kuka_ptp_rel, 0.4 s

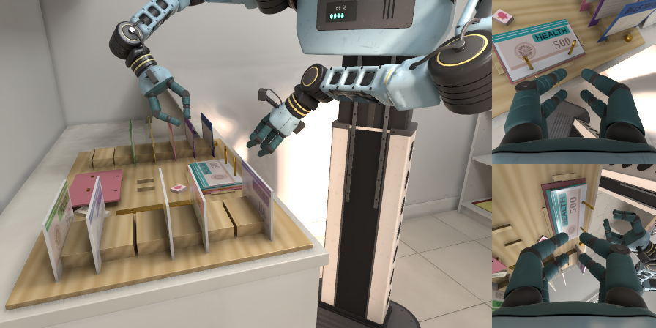R joints 47 104 -75 111 -52 70 36, 282 -375 960, -15 57 -81, -67 54 50, 14, tips 19 -15 131, 19 15 131, -19 15 131, -19 -16 131. L joints 54 0 -112 111 -161 51 -23, 174 -219 886, 6 -70 -71, -91 -34 25, 19, tips 19 18 131, 19 -18 131, -19 -18 131, -19 18 131. Torso joints 767. Base. Camera 894 213 1140, -79 -51 -34, -54 84 -2

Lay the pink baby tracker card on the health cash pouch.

R: PTP_REL {A1 6.83, A2 19.84, A3 -7.94, A4 5.66, A5 1.85, A6 -6.18, A7 -17.93}
R: GRIP(14.5)
L: PTP_REL {A1 0.04, A2 -0.02, A3 0.02, A4 -0.07, A5 0.10, A6 -0.06, A7 -0.04}
L: GRIP(19.9)
